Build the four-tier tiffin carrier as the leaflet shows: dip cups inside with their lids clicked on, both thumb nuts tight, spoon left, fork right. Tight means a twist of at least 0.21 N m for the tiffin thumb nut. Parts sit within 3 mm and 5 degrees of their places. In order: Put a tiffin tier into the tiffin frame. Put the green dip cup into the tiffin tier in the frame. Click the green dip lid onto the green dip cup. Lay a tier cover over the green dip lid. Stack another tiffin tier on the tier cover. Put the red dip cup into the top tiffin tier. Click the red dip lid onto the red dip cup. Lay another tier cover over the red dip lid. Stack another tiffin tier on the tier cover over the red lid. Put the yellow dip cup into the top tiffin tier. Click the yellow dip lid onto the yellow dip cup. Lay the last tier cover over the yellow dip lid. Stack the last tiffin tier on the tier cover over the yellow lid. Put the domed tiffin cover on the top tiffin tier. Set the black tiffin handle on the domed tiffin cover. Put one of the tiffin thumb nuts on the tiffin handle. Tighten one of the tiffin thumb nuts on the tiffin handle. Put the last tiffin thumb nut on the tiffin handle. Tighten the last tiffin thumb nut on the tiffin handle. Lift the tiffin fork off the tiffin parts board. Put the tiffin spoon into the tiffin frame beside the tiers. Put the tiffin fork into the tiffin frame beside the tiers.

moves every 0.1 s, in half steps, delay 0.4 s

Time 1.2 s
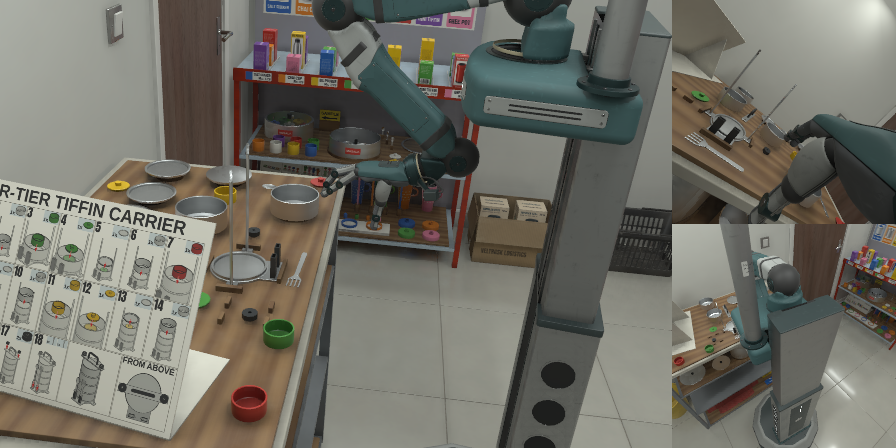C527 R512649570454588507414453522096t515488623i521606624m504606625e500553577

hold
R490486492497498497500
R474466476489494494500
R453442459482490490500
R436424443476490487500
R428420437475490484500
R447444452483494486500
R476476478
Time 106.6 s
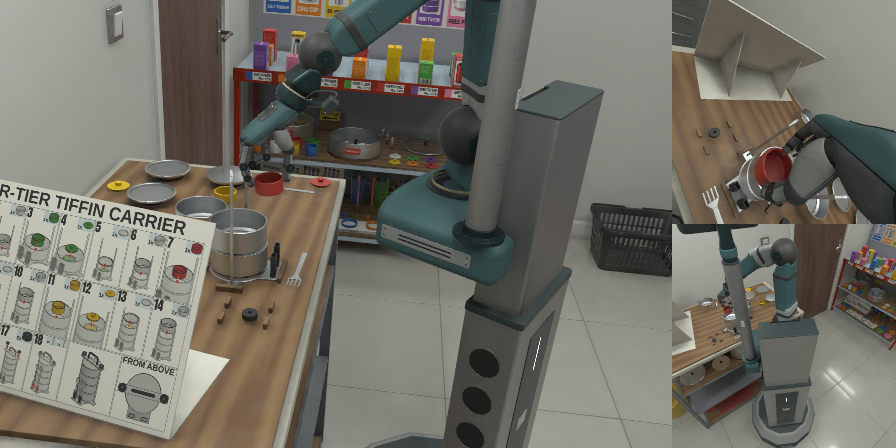C527 R471627544510599503404510473031t515514624i514576625m506545563e564524574

hold
R497502503
R500500502500500502500
hold
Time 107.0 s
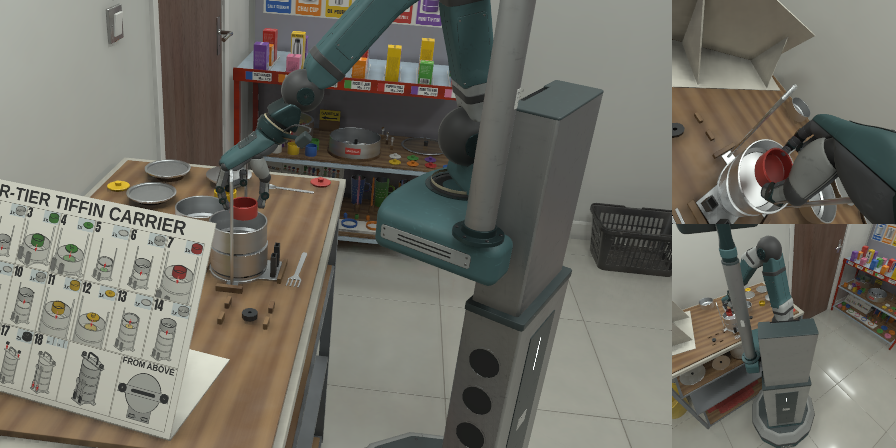C527 R460642550503600499401503484031t515514624i514576625m506545563e547526571

hold
hold
R498522500498502500500
R496542499498504498500
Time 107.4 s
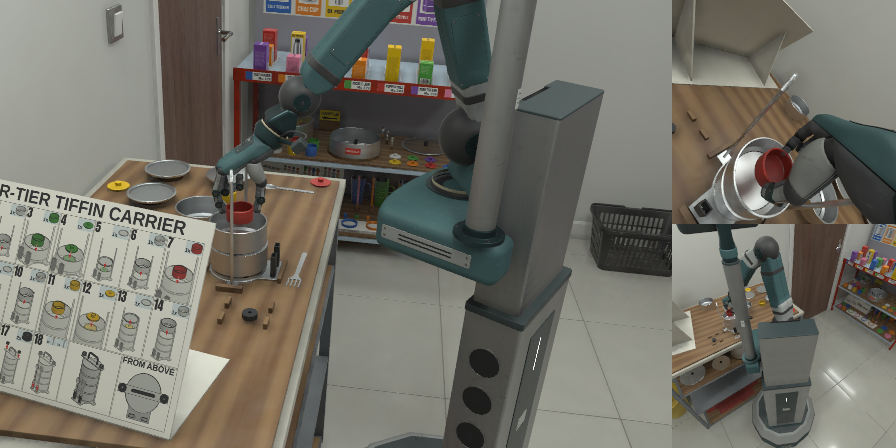C527 R458643551502600499401502485031t515514624i514576625m506545563e545527570

R496552499
R498548500t499509499i502492499
R502540500
R502528500
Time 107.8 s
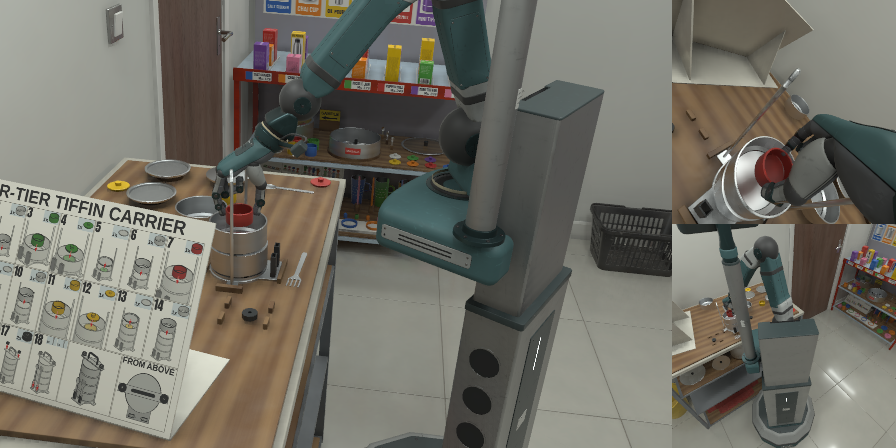C527 R458646551502600498401502486031t515514624i514576625m506545563e544527570

R502514500
hold
R502502500
hold
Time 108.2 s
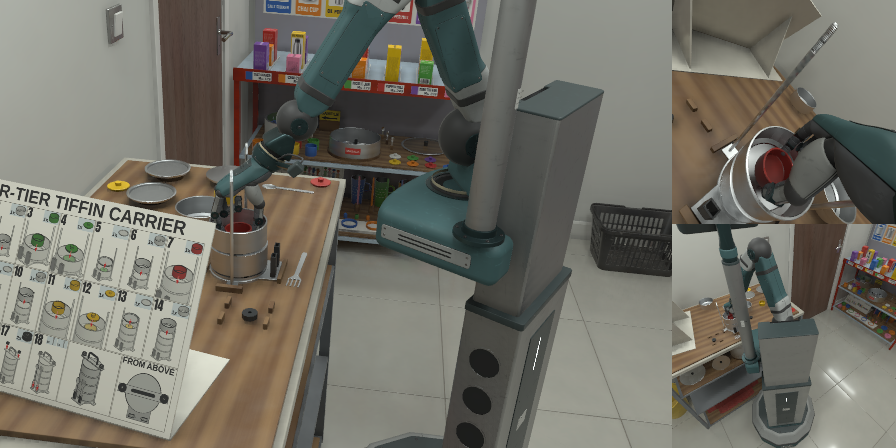C527 R458655551503600498401503486031t514514624i516576625m506545563e535530569

Rt502509499
hold
hold
Rt501504500i500496500
Rt499500500i500499500
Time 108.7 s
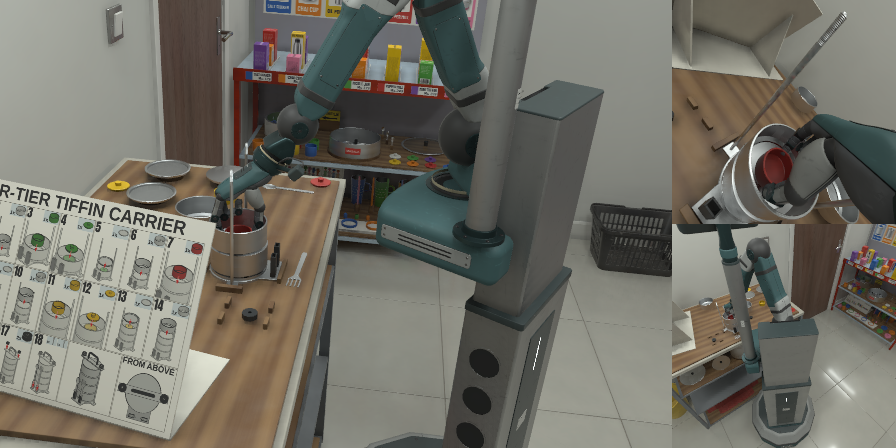C527 R458656551503600498401502486031t514514624i516576625m506545563e533530568

Rt499498500i500502500
Rt499496500i500504500
Rt500495500i500506500m500499503
Rt502496500i500506500m500500506
Rt502499500m500500506
Ri500501500m500500506
R500494500m500500505
R500482500i499500500m500499504
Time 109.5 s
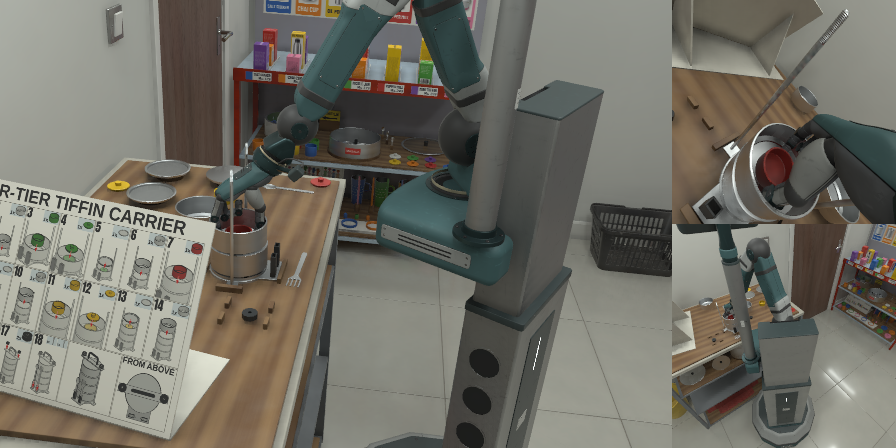C527 R458657551503600498401503486038t513510624i516581625m506544564e533531568

R500468500m500500503
R500454500
R500448500m500500501
R500452500
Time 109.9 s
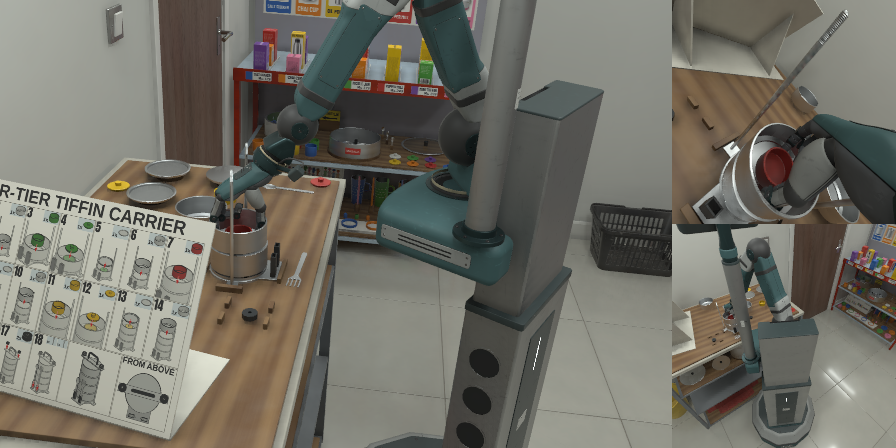C527 R458656551503600498401503486039t515509624i516583625m506544571e534530568

R500466500
R500482500
hold
R500500500
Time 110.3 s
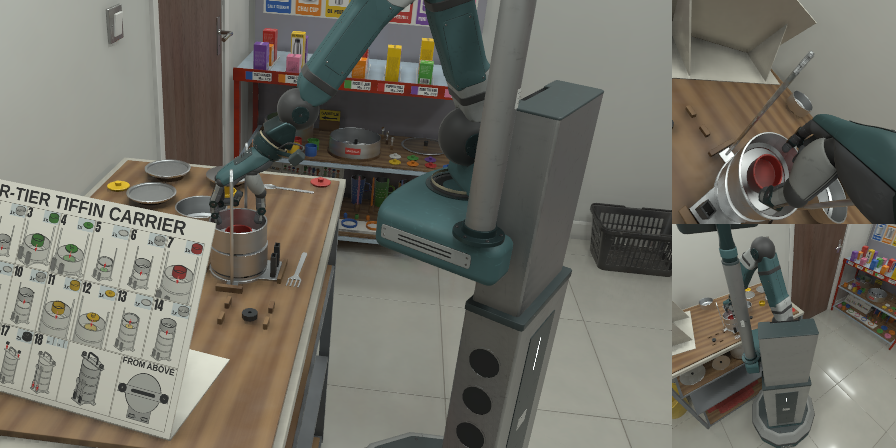C527 R458647551503600498401502486039t515509624i515584625m506544574e543527570

hold
Ri500501500
Rt500495501i500507501
Rt500487501i500515501
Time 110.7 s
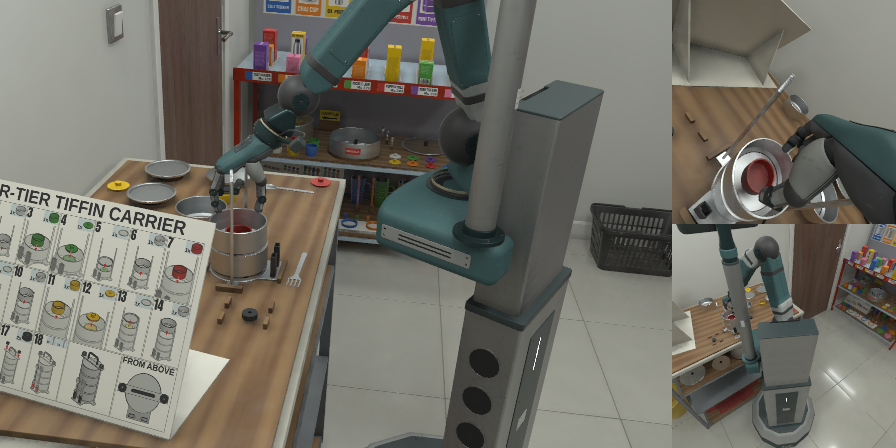C527 R458643551503600498401503486039t515509624i515584625m506544574e545527570

Rt500482499i500518499
Rt500484498i501514497
hold
hold
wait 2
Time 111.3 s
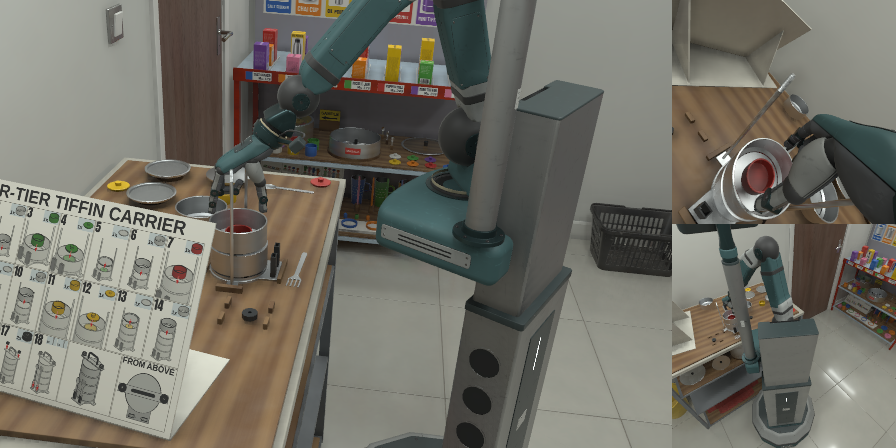C527 R458643551503600498401503486058t515498625i514598626m506544574e545527570

R499468504t500511501i499489500
R498436510
R497410524504502499500t500513500i500490499
R497406542507502497500t500510496i500491489
R499422569507508495500t500511489i501488482
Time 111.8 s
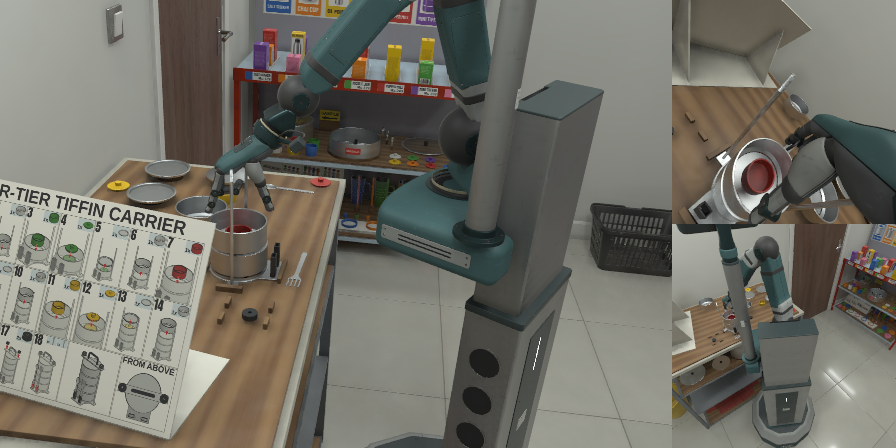C527 R458643551503600498401503486069t515488623i515601625m506544574e546526571

R507446591507512495500t501513483i501489484
R516478606507518497500t501510486i502491491
R523502613504522499500t501512491i501491498
R529522615504526501500t500504498i500500499
